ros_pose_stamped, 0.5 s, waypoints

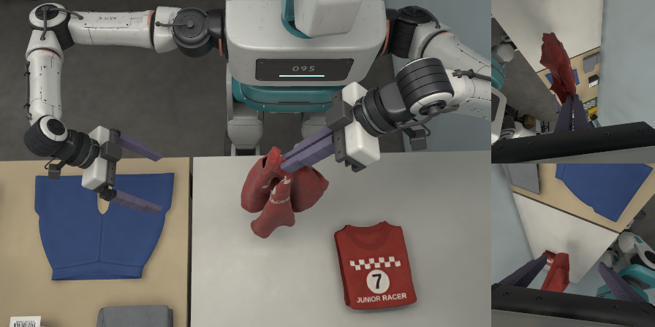R 367 -330 279, 14 64 -75, -96 -11 -27, 128. L 394 -45 515, 18 -64 -75, 96 -6 28, 5. Base. Camera 621 -116 1246, -29 -1 -96, 0 100 -1
right_pose: {position: {x: 0.3668, y: -0.3298, z: 0.2791}, orientation: {x: -0.726, y: 0.590, z: 0.158, w: 0.315}}
right_gripper: {position: 0.1280}
left_pose: {position: {x: 0.3943, y: -0.0454, z: 0.5147}, orientation: {x: 0.714, y: 0.605, z: -0.145, w: 0.322}}
left_gripper: {position: 0.0046}
base: {forward: 0.0000, left: 0.0000, turn_left: 0.000}

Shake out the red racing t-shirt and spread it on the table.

right_pose: {position: {x: 0.3667, y: -0.3296, z: 0.2791}, orientation: {x: -0.726, y: 0.590, z: 0.158, w: 0.315}}
left_pose: {position: {x: 0.3975, y: -0.0426, z: 0.5472}, orientation: {x: 0.641, y: 0.655, z: -0.175, w: 0.360}}
left_gripper: {position: 0.0000}
base: {forward: -0.0001, left: 0.0000, turn_left: 0.000}
